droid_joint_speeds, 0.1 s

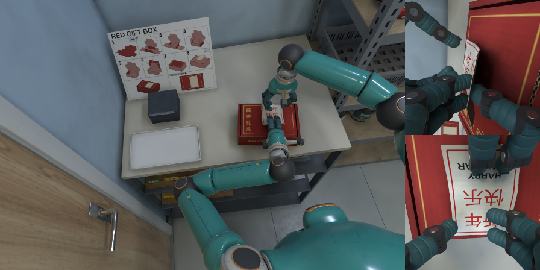R joints 114 21 -83 48 106 -89 -32, 574 32 113, -1 5 -100, 14 99 4, 29, tips 0 -24 146, 12 22 146, -12 23 146. L joints 63 40 -53 133 5 -96 74, 508 61 105, 90 -13 -43, -43 0 -90, 0, tips 0 5 144, 12 -7 146, -12 -9 146. Torso joints 462. Base. Camera 42 249 929, 48 7 -87, -8 -99 -12

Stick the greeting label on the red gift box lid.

[-0.08, -0.07, -0.01, -0.06, -0.05, 0.06, 0.00, 0.77, 0.000, 0.000, 0.000, 0.000, 0.000, 0.000, 0.000, 0.000, 0.000, 0.01, -0.02, -0.01, -0.01, 0.00, -0.01, 0.00, 1.00, 0.000, 0.000, 0.000, 0.000, 0.000, 0.000, 0.000, 0.000, 0.000, 0.000, 0.000, 0.000, 0.00]
